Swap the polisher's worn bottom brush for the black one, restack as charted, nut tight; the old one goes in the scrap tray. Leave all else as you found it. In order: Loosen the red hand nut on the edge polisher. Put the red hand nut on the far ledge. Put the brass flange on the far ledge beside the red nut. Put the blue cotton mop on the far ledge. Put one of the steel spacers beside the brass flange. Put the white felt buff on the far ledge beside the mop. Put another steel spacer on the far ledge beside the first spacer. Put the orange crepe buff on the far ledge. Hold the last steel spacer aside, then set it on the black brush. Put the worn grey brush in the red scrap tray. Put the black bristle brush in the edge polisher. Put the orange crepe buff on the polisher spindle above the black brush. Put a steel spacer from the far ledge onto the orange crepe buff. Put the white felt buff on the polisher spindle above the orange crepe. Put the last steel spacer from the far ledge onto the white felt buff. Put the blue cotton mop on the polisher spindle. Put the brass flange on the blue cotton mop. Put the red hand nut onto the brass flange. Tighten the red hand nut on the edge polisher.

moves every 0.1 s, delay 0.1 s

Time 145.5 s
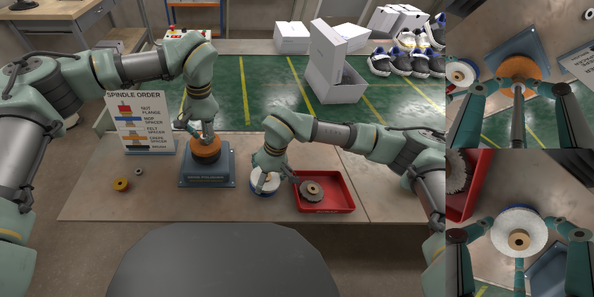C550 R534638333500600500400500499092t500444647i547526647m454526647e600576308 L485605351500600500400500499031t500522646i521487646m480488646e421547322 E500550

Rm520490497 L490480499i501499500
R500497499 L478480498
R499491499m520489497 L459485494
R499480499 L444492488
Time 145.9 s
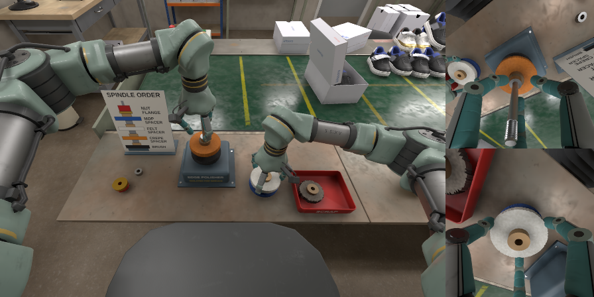C550 R534638333500600500400500499090t500445647i546525647m454525647e600576308 L482600351500600500400500499044t500530646i526485647m474485647e418544321 E500550

R497462500 L434500483
R495445501 L432507479
R488433505 L434520483
R482429508 L437531490
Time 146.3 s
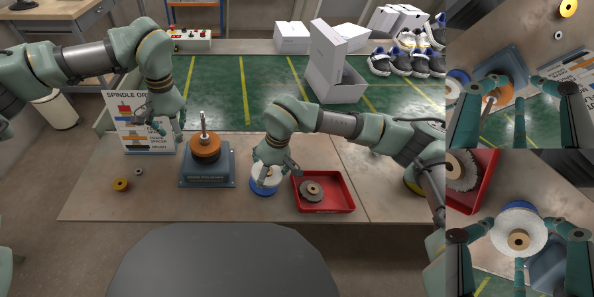C550 R534627334500600500400500499090t500445647i546525647m454525647e600570310 L461599346500600501400500499044t500530646i526485647m474485647e399543313 E500550

R476428511i480489497m519488497 L440540497
R473429513 L443544500
R471430514 L447546500500501500500
R469431514 L453545500
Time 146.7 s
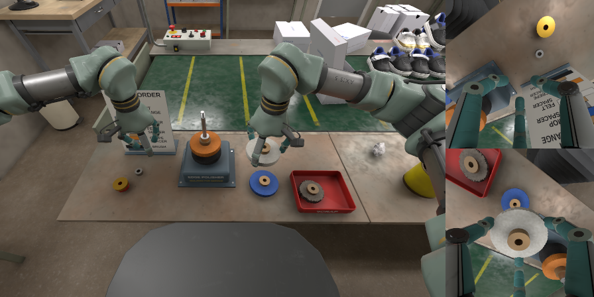C550 R527602338500600500400500499090t500445647i546525647m454525647e593554316 L439612345500600500400500499044t500530646i526485647m474485647e383550302 E500550

R464435515 L463542499
R458441516 L475539499
R448457517 L485537499
R439473517 L492535500
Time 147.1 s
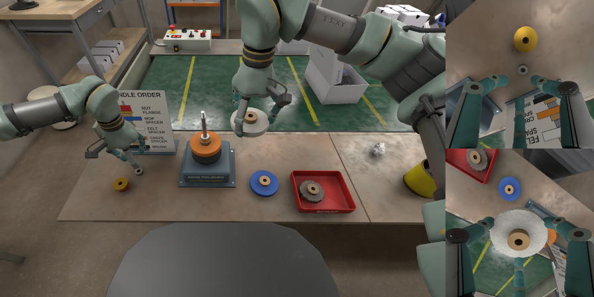C550 R514579343500600500400500499090t500445647i546525647m454525647e579536321 L425628345500600500400500500044t500530646i526485647m474485647e377558294 E500550

R439487515 L497528500
R445494513i481488497m519487497 L500519499
R460501509 L501509499
R474508505
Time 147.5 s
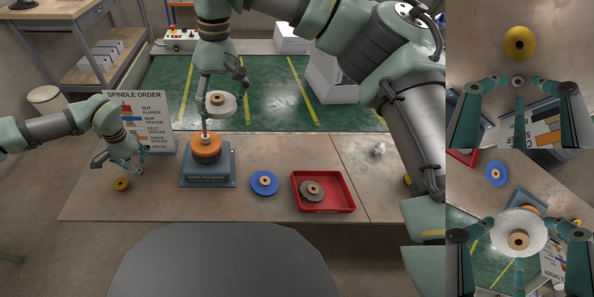C550 R493572349501600500400501499090t500445647i546525647m454525647e557529323 L423639345500600500400500500044t500530646i526485647m474485647e377564293 E500550

R487512502
R495513500
hold
R501503499
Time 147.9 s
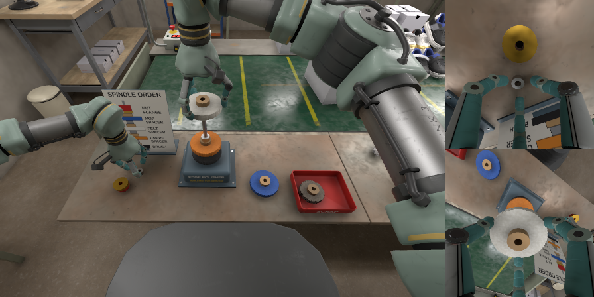C550 R486576351500600500400500499090t500445647i546525647m454524647e549531323 L423640345500600500400500500044t500530646i526485647m474485647e377565293 E500550

R501500499
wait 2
Ri482487497m518487497
hold
R502498498 L502498499
R503498498
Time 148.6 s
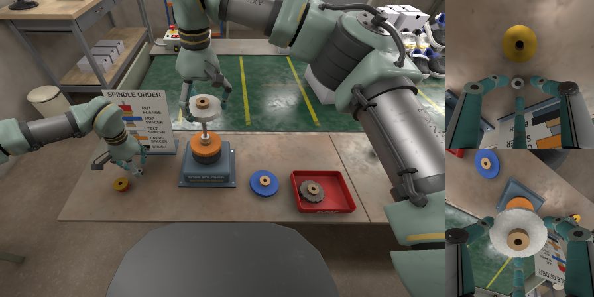C550 R486577351500600500400500499090t500444647i546524647m454524647e549532323 L423640345500600500400500500044t500530646i526485647m474485647e377565293 E500550

L502498499
hold
hold
hold
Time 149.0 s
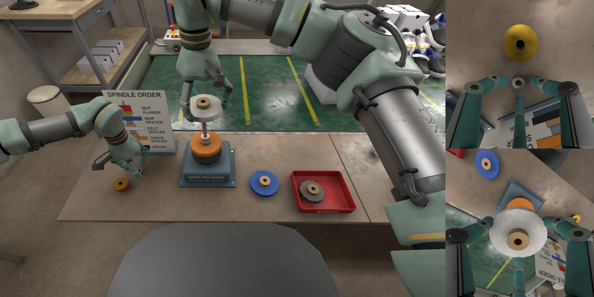C550 R486577351500600500400500499090t500444647i546524647m454524647e550532323 L423640345500600500400500500044t500530646i526485647m474485647e377565293 E500550

R500500499
R498502499
R498504498
R500505498
R501505498
R502504499m517487497
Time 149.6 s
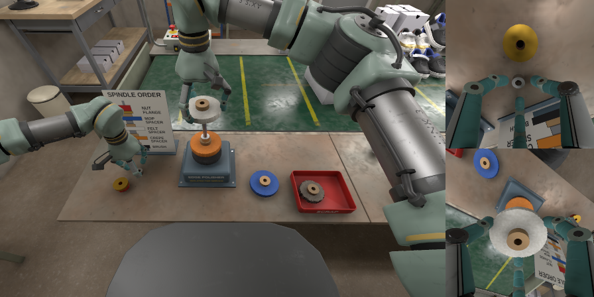C550 R485579351500600500400500499090t500444647i546524647m454524647e549533323 L423640345500600500400500500044t500530646i526485647m474485647e378565293 E500550

hold
hold
R501499498
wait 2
R501504498i483487497m517487497
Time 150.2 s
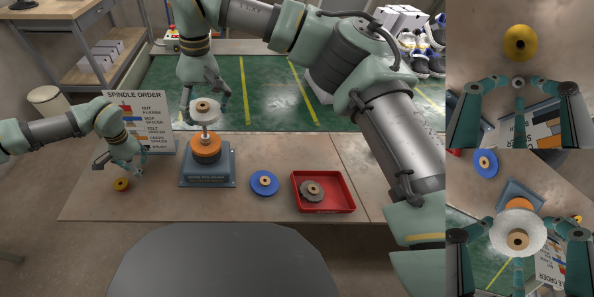C550 R485580351500600500400500499090t500444647i546524647m454523647e549534324 L423640345500600500400500500044t500530646i526485647m474485647e378565293 E500550

R501509498e498512502
R501510498
R501508499
R501505499
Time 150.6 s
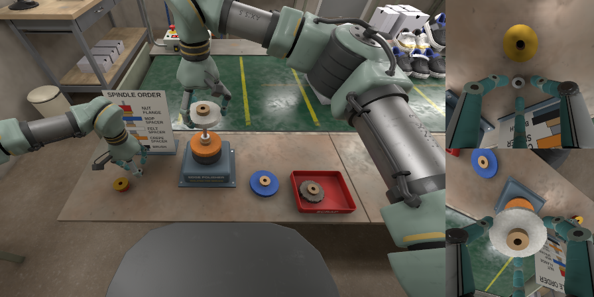C550 R485583351500600500400500499090t500444647i546523647m454523647e549537324 L423640345500600500400500500044t500530646i526485647m474485647e378565293 E500550

R501504499
hold
hold
hold
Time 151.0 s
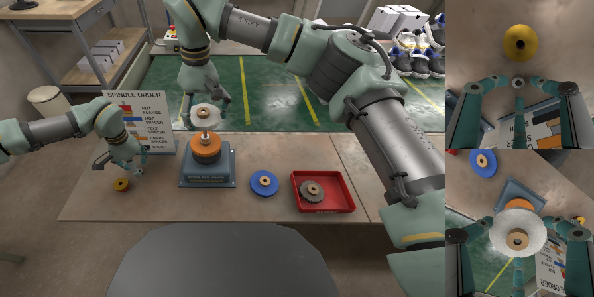C550 R485585351500600500400500499090t500443647i546523646m454523647e550539324 L423640345500600500400500500044t500530646i526485647m474485647e378565293 E500550

R501506498 L502504499
R501514498 L502510499499499500500
R501526498 L503514499
R501533499 L503513499
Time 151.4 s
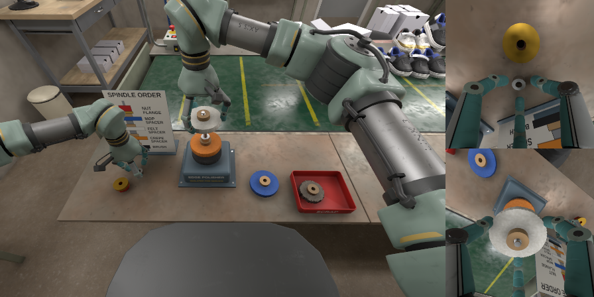C550 R485588351500600500400500499090t500443647i546523646m454523647e550541325 L424642345500600500400500499044t500530646i526485647m474485647e378566294 E500550

R502534499t500516499i484487498m516486498 L502508499
R502529499
R501520498
R501513498
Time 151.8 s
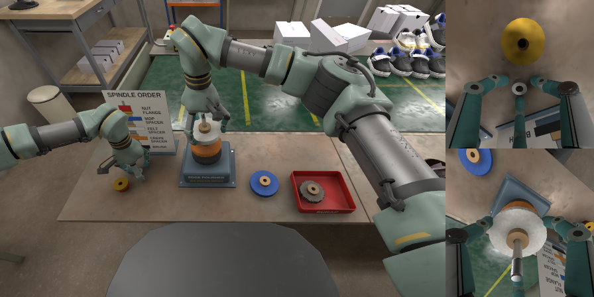C550 R485600351500600500400500499090t500443647i546523647m454522647e550549325 L424645345500600499400500499044t500530646i526485647m474485647e379568294 E500550

hold
hold
hold
hold
hold
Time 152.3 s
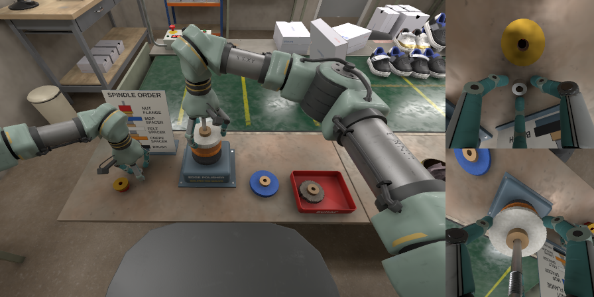C550 R485603351500600500400500499090t500443647i546523647m454522647e551551325 L424645345500600499400500499044t500530646i526485647m474485647e379568294 E500550

R502499499t500510500i490492499m510492499 Lt500494500i494504500m506503500
Rt500502500i498499500m502499500 Lt500488500i490506500m511506500
Rt500499500i501501500m499501500 Lt500488500i490506500m511506500
Rt500497500i502501500m498501500 Lt500488500i489506500m511506500
Rt500496500i503501500m497501500 Lt500497499i496503498m504502498
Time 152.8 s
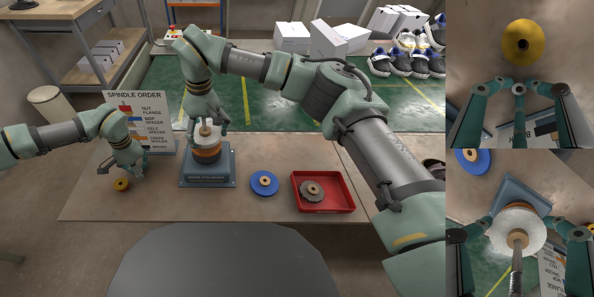C550 R485603351500600500400500499094t500442647i547524647m452524647e551551325 L424645345500600499400500499023t500519647i517490647m483490647e379568294 E500550

R501498499t500494500i507504500m493504500 L501499499t500493496i489507494m511506494
R501491499t500493500i509507500m491507500 Lt500487492i482511488m518510488
R502484499t500496500m494507500 Lt500485492i480512488m519511488
R511479498t500499500i503505500
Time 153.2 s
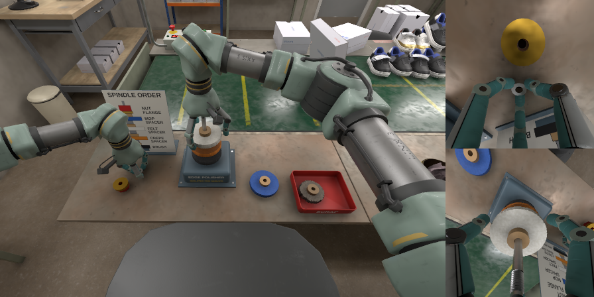C550 R485601351500600500400500499110t500435647i555529647m445528647e551551325 L424645345500600499400500499019t500517646i516491646m485492646e379568294 E500550

R524480497 L501497499m518509489
R543486494 L501490499
R559492489 L502480499m518509490
R568501481m500501500 L504462499
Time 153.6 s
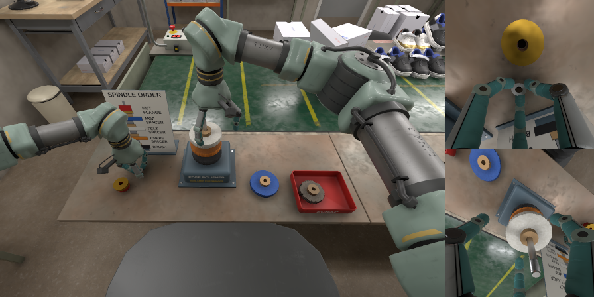C550 R495596350500600501400500499113t500435647i556532647m444531647e558547325 L424644345500600499400500499019t500517646i516491646m485492645e379568294 E500550

R568511475 L507446499
R561527473499500500500e560528484 L515435499
R552542474 L523431498
R545553476 L532432498
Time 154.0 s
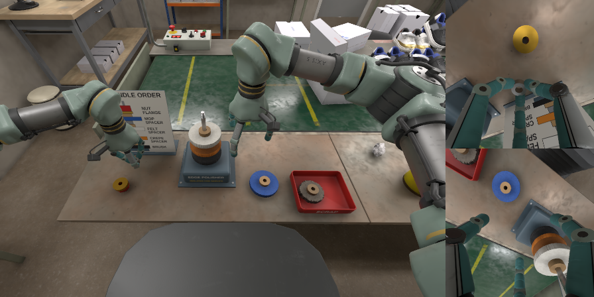C550 R517601342500600500400500499113t500435647i556532647m444532647e581551321 L427626345500600500400500499019t500517646i516491646m485492646e377560295 E500550

R540557479 L537433498e519463520
R533554482 L540435498
R526549485 L541435498
R517544489 L541435498
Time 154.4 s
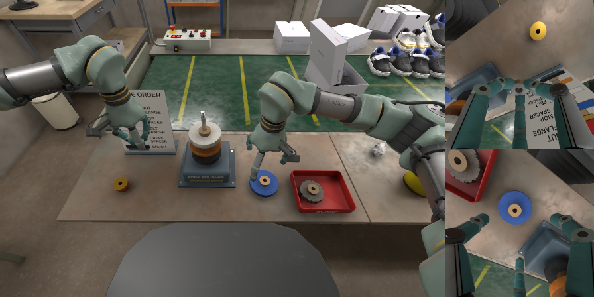C550 R530621335500600500400500499113t500435647i556532647m444532647e596565313 L439603345500600500400500499019t500517646i516491646m485492646e382547300 E500550

R511539493 L541435498
R505530496 L545441500
R503521498 L552448503i480512488m518508490
R501511499 L560463508
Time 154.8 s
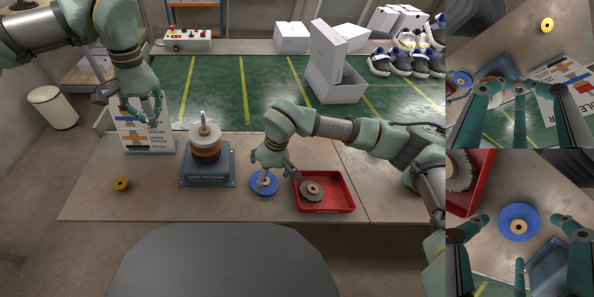C550 R534634333500600500400500499113t500435647i556532647m444532647e600574309 L454581345500600500400500499019t500517646i516491646m485492646e393533307 E500550

L565476513
L563488514
L555494513
L540502509
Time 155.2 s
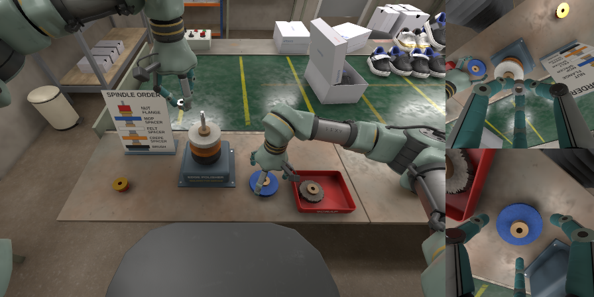C550 R534636333500600500400500499113t500435647i556532647m444532647e600576308 L476573349500600499400500499019t500517646i516491646m485492646e413526316 E500550

L526509506
R499498498 L513513502
L505512500
L501508499
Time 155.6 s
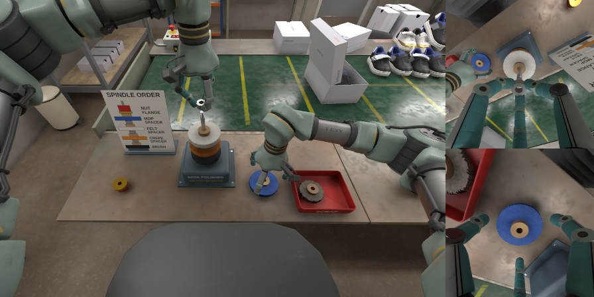C550 R534636333500600500400500499113t500435647i556532647m444532647e600576308 L485576352500600499400500499019t500517646i516491646m485492646e424527320 E500550

hold
hold
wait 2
Li480512487m518507491
R499499500 L498499499
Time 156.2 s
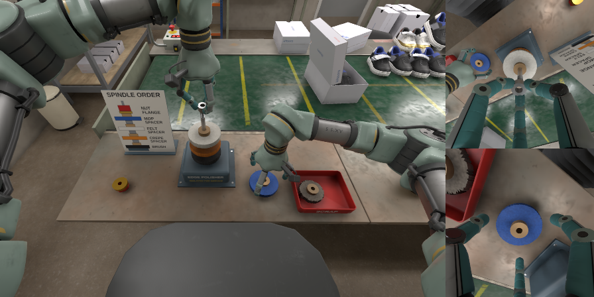C550 R534636333500600500400500499113t500435647i556532647m444532647e600576308 L486578352500600499400500499019t500517646i516491646m485492646e424529320 E500550

R498499500 L497499499
hold
hold
hold
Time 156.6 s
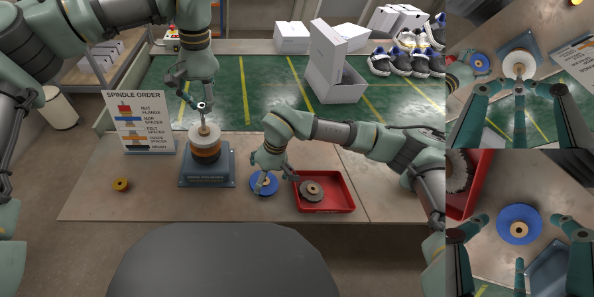C550 R534636333500600500400500499113t500435647i556532647m444532647e599576308 L485578352500600499400500499019t500517646i516491646m485492646e423529320 E500550

hold
L499500497
L499501496
L499503496
L499504498
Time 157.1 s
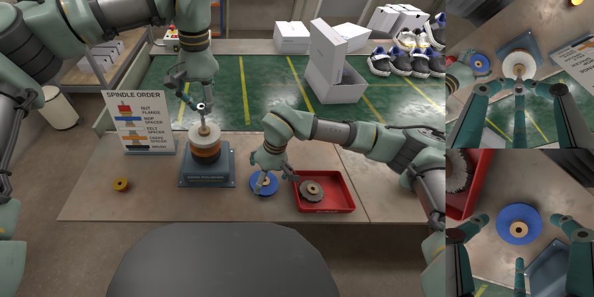C550 R534636333500600500400500499113t500435647i556532647m444532647e599576308 L485578351500600499400500499019t500517646i516491646m485492646e423529320 E500550

L499505498
L499505499
hold
L500501499
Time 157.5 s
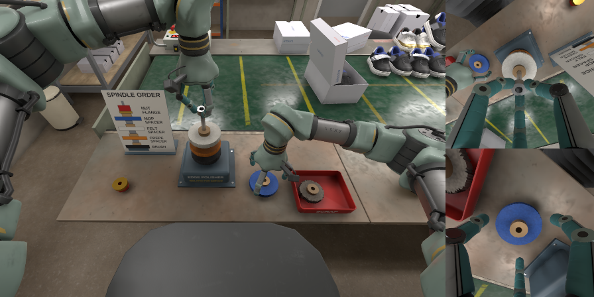C550 R534636333500600500400500499113t500435647i556532647m444532647e599576308 L485580351500600499400500499019t500517646i516491646m485492646e422530320 E500550

hold
hold
hold
L499504498
L499508498
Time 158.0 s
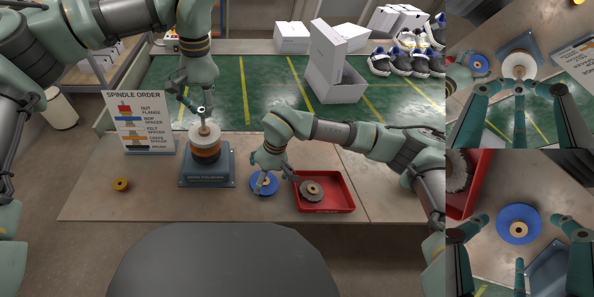C550 R534636333500600500400500499113t500435647i556532647m444532647e599576308 L485581351500600499400500499019t500517646i516491646m485492646e422531320 E500550

L499510499
L499508499
L500506499
hold
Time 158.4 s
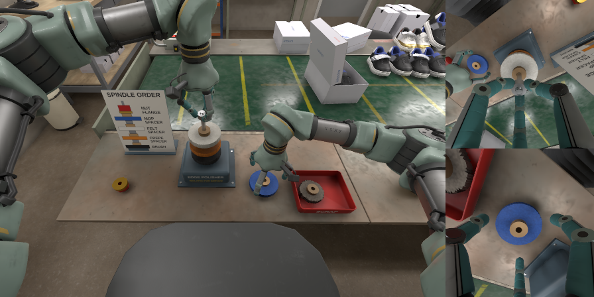C550 R534636333500600500400500499113t500435647i556532647m444532647e599576308 L485584351500600499400500499019t500517646i516491646m485492646e422533321 E500550

L500501499
hold
hold
L499499498
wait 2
R500503499 L499506499
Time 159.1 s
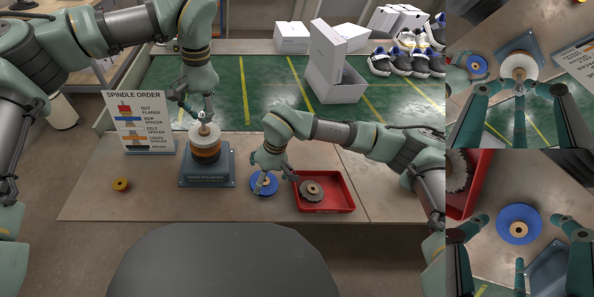C550 R534636333500600500400500499113t500435647i556532647m444532647e599576308 L485585351500600499400500499019t500517646i516491646m485491646e422534321 E500550

R500508498 L499514499
R501515498 L499522499
R501518498 L500524498
R501517499 L500520498
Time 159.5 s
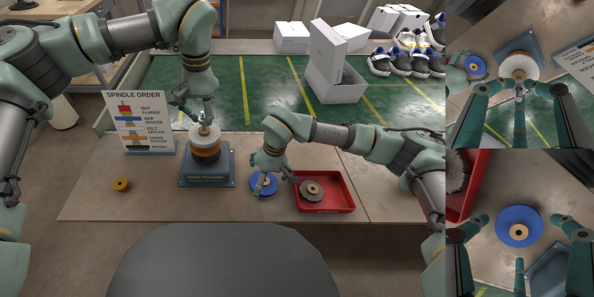C550 R534639333500600500400500499113t500435647i556532647m444532647e599578308 L485590351500600499400500499019t500517646i516491646m485491646e422537321 E500550

R501513499 L500514498
hold
L499502499
hold
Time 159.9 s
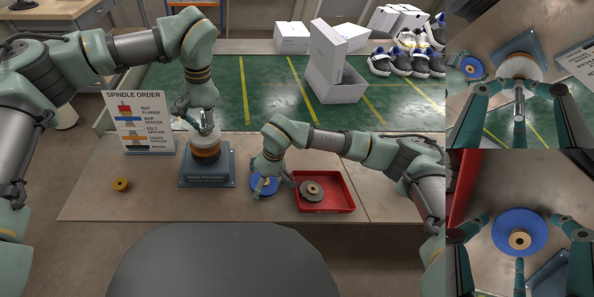C550 R534644333500600500400500499113t500435647i556532647m444532647e599581307 L485596351500600499400500499019t500517646i516491646m485491646e421541322 E500550

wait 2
R500499499t500504500i498499500m502499500 Lt500490495i484509491m514506494
Rt500512500i491495500m509495500 Lt500496498i494503497m505502498
Lt500501500i501500500m499500500
Rt500509500i491495500m509495500 Lt500502500i502499500m498499500
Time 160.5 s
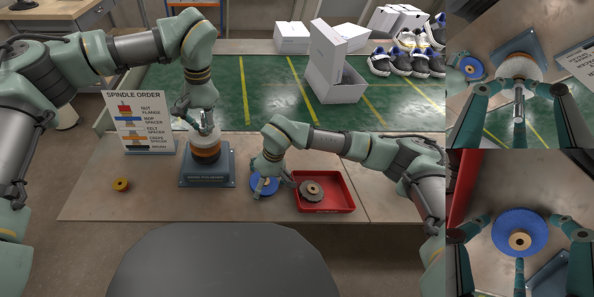C550 R534644333500600500400500499107t500439647i554531647m446531647e599581307 L485596351500600499400500499019t500517646i516491646m485491646e421541322 E500550

Rt500501500i491494500m509495500 Lt500503500i502499500m497498500
Rt500495500i496498500m503498500 L500498498t500504500i503498500m497498500
Rt500503500i488493499m511494499 L500491498t500512500i510494500m488493500
Rt500513500i480490498m519490498 L498483498t500520501i517490500m482489500
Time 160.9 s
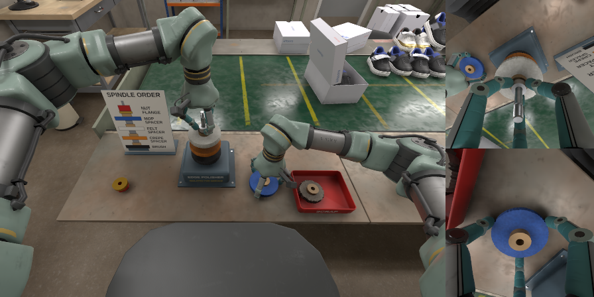C550 R535644333500600500400500499095t500443647i548527647m452527647e599581307 L485596351500600499400500499026t500520646i519489646m482490646e421541322 E500550

Rt500515500i478488497m522489497 L488479499m485491500
Rt500513499m522489497 L473480498
Ri478488497 L454486492t500504500
R499497499 L438493485
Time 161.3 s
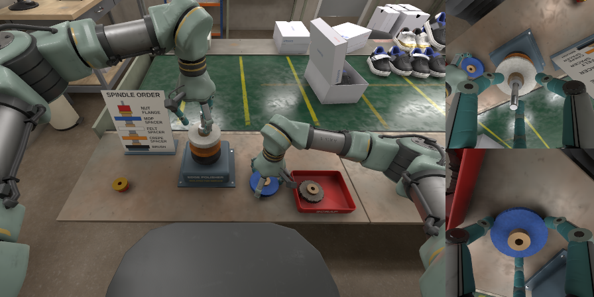C550 R534644333500600500400500499092t500444647i547526647m453525647e599581307 L481590351500600499400500499063t500539647i534480647m466480646e418537320 E500550

R499491499i478489497 L430503478
R499481499 L429512474
R498465500 L433525474
R497449501 L438536476
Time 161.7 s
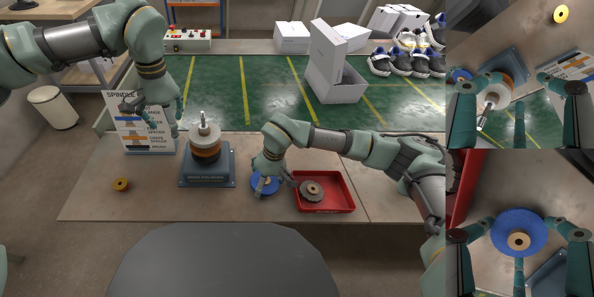C550 R535642333500600500400500499092t500444647i547526647m453525647e600580307 L459590345500600500400500499066t500541647i536479647m465480646e398538311 E500550

R492437503 L441544479
R487432506 L442547480
R481431509 L442548480
R477431511 L443548480501500500500
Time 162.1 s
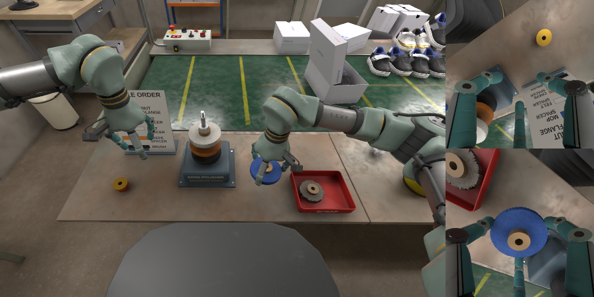C550 R532623335500600500400500499092t500444647i547526647m453525647e598568312 L437605338500600499400500499066t500541647i536479647m465480646e379547298 E500550

R475432512 L449547482
R475432512 L457545485
R475432512 L469541489
R474433512 L481537493
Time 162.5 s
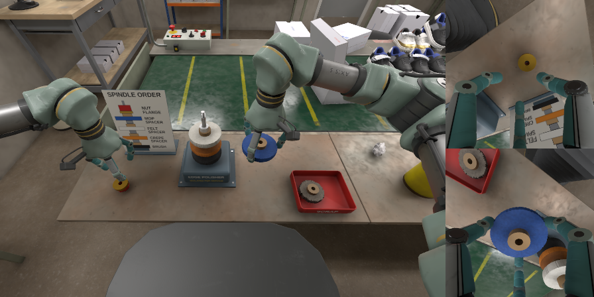C550 R524599339500600500400500499092t500444647i547526647m453525647e590552318 L419622332501600500400501499066t500541647i536479647m465480646e368555283 E500550

R467439514 L491530496
R457449515 L497521497500500501500
R446465516m522491497 L499511498
R440479515
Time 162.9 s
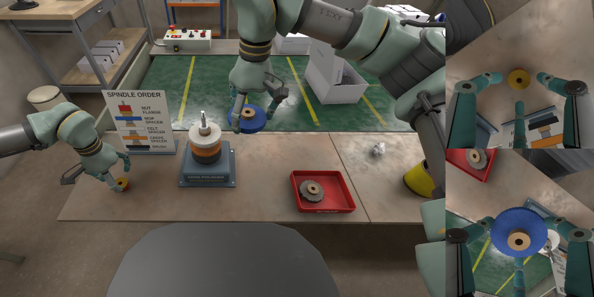C550 R512577344500600499400500499092t500444647i547526647m453525647e576535321 L414634330500600500400500499066t500541647i536479647m465480646e366560279 E500550

R443490514
R451496512
R465502508 L502498499
R478508504
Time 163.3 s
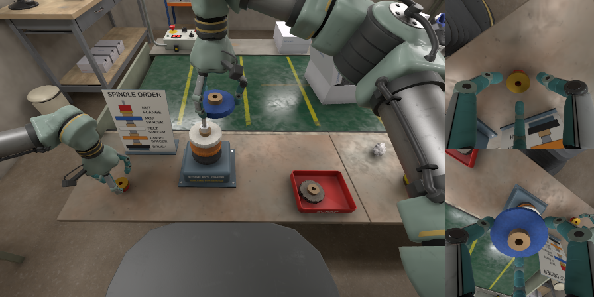C550 R492572350500600499400500499092t500444647i547526647m454526647e555529323 L414635330500600500400500499066t500541647i536479647m465480646e367561279 E500550

R489512502
R496512501
R499508499
R501503498
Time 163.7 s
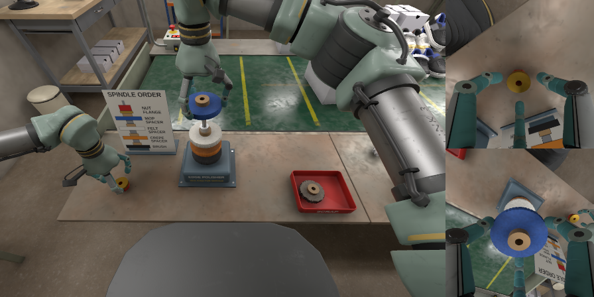C550 R486576352500600500400500499092t500444647i547526647m454526647e549532323 L414635330500600500400500499066t500541647i536479647m465480646e367561280 E500550

hold
hold
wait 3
R503499498 L502498500
hold
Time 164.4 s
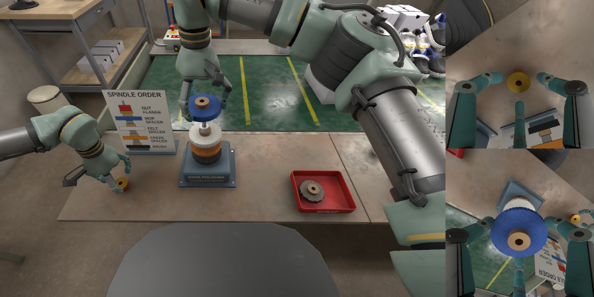C550 R486577351500600500400500499092t500444647i547526647m454526647e549532323 L414635330500600500400500499066t500541647i536479647m465480646e367561280 E500550

hold
L502498499
hold
hold
R500499499
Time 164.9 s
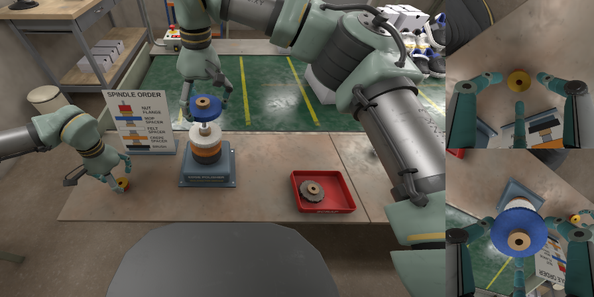C550 R486577351500600500400500499092t500444647i547526647m454526647e550533323 L414635330500600500400500499066t500541647i536479647m465480646e367561280 E500550

R500501499
R500503498
R501504498
R501505498
R501504499
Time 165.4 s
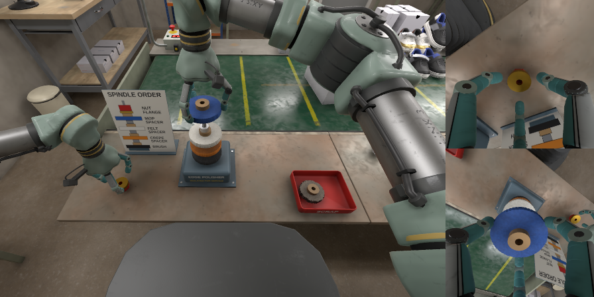C550 R486578351500600500400500499092t500444647i547526647m454526647e549533324 L414635330500600500400500499066t500541647i536479647m465480646e367561280 E500550

R501503499
Ri477490497
hold
hold
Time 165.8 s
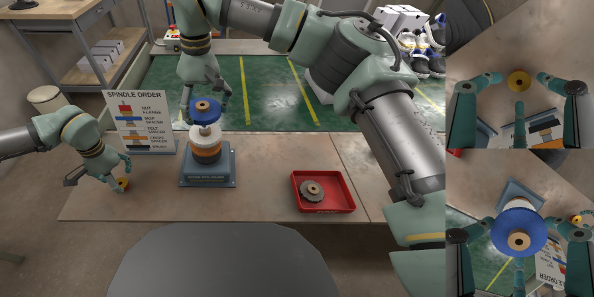C550 R486580351500600500400500499092t500444647i547526647m453526647e550535324 L414635330500600500400500499066t500541647i536479647m465480646e367561280 E500550

R501503498
R501508498
R501510498
R502508498
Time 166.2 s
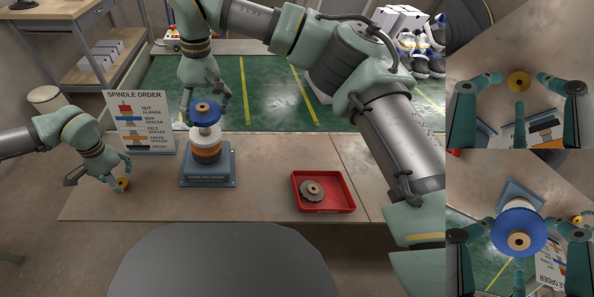C550 R486582351500600500400500499092t500444647i547527647m453526647e550536324 L414635330500600500400500499066t500541647i536479647m465480646e367561280 E500550

R502505499
R502503499
R501502499
hold
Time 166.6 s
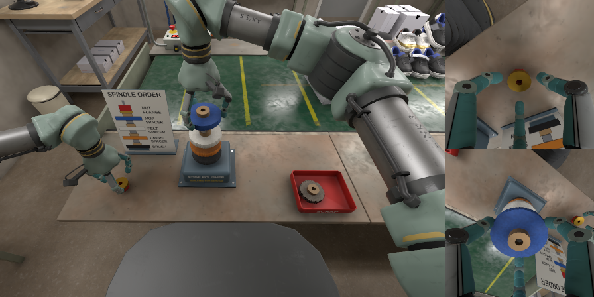C550 R486584351500600500400500499092t500444647i547527647m453526647e550538324 L414635330500600500400500499066t500541647i536479647m465480646e367561280 E500550

hold
hold
R501503498 L501505499
R501509498 L501511499
R501514498 L501515499
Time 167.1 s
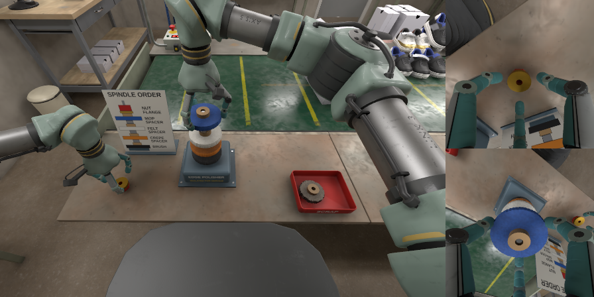C550 R486585351500600500400500499092t500444647i547527647m453526647e550538324 L414635330500600500400500499066t500541647i536479647m465480646e367561280 E500550

R501514499 L501513499
R502512499
R502509499 L501503499
hold
